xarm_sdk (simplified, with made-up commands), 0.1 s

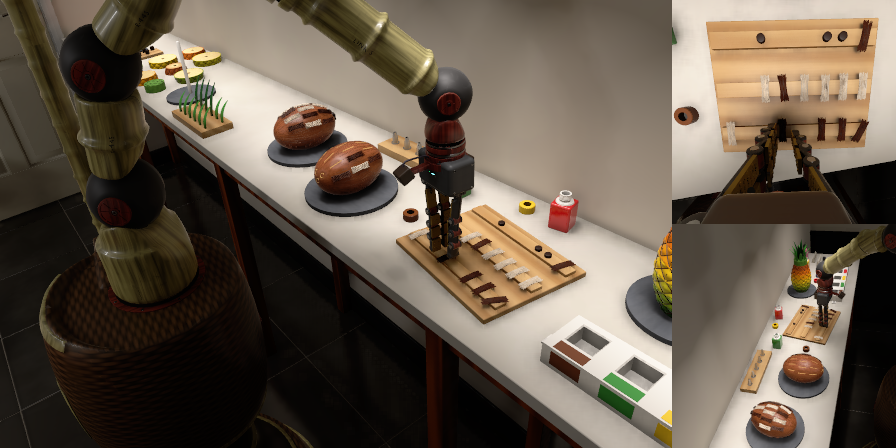R 520 -244 905, 1 -2 -100, 3 -100 2, 22. Base. Camera 48 -921 1510, 30 77 -55, 90 -43 -11
arm.set_servo_cartesian([520.4, -244.1, 904.8, 178.9, -0.4, 1.6])
arm.set_gripper_position(142)
base.move(0.0, 0.0, 0.0)

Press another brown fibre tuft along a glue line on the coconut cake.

arm.set_servo_cartesian([520.6, -243.5, 904.9, 179.0, -0.4, 1.6])
